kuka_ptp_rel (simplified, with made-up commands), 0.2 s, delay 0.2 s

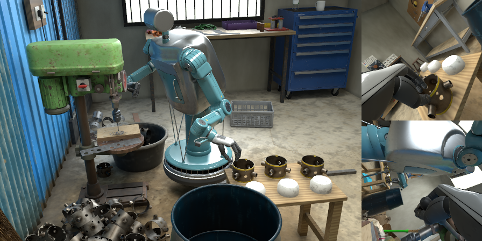R joints -32 44 25 117 -36 77 37, 310 -253 209, 47 72 -51, -29 67 68, 0, tips 15 44 123, 21 49 125, 5 44 122. L joints -4 8 36 117 -38 -102 91, 192 582 91, -24 31 -92, 58 -72 -39, 16, tips 15 -31 125, 22 -62 126, 4 -63 125. Torso joints 46. Base. Camera 1139 1700 897, -47 -79 -38, -85 52 -4

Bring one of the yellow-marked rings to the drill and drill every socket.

R: PTP_REL {A1 -0.04, A2 -0.01, A3 0.06, A4 0.05, A5 0.01, A6 0.00, A7 0.01}
L: PTP_REL {A1 0.35, A2 -0.13, A3 -0.63, A4 -2.66, A5 -0.21, A6 1.65, A7 1.91}
L: GRIP(9.8)
L: SET_thumb({thumb_x -0.1, thumb_y -4.0, thumb_z 0.0})
L: SET_index({index_x 0.0, index_y 5.0, index_z 0.0})
L: SET_middle({middle_x 0.0, middle_y 3.7, middle_z 0.4})
